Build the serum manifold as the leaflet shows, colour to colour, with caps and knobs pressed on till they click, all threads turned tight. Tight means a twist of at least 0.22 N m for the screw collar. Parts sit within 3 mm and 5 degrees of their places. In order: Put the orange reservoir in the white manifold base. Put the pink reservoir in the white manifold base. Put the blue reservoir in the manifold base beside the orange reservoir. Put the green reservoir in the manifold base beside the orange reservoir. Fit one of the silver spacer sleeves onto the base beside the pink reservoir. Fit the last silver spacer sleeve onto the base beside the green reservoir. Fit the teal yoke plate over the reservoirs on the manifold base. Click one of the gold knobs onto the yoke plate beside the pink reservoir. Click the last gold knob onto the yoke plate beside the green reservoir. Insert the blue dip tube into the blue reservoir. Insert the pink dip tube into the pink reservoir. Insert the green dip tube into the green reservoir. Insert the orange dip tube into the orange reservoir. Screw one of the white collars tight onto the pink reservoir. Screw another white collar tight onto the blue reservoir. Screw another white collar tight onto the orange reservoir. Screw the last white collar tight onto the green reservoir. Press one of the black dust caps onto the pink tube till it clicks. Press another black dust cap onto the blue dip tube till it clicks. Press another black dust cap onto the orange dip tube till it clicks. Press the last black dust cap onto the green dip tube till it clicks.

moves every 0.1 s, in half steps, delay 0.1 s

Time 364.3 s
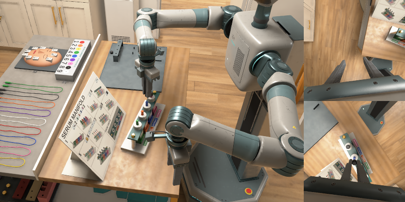C544 R501747522500600500558500419018e501693606 L525730402500600500482500598071e606683389

R501532503
R501548503
R501552503
R501546503
R501534503
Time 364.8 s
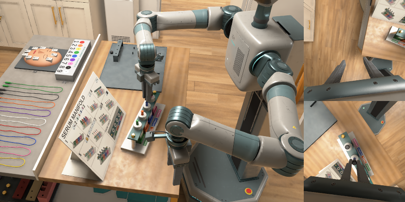C544 R501754522500600500558500419018e501697606 L524730402500600500482500598071e606683389

R501526503
R501522503
R501520503
R501520503
R501518503
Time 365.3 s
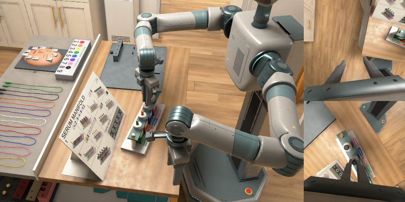C544 R501759522500600500558500419018e502700606 L525730402500600500482500598071e606683389

R503524503
hold
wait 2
R501514504
R501506504
R501498504
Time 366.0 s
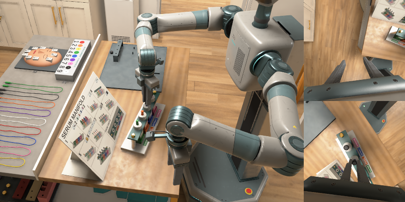C544 R501760522500600500558500419018e502701607 L525730402500600500482500598071e606683389

R503492503
R503490503
hold
hold
hold
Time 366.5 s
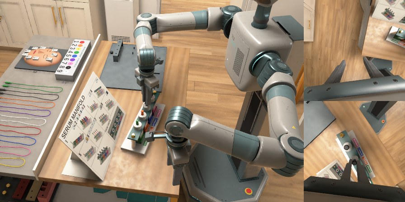C544 R501759522500600500558500419018e502700607 L524730402500600500482500598071e606683389

hold
hold
R501498503
R501502503500500500512
hold
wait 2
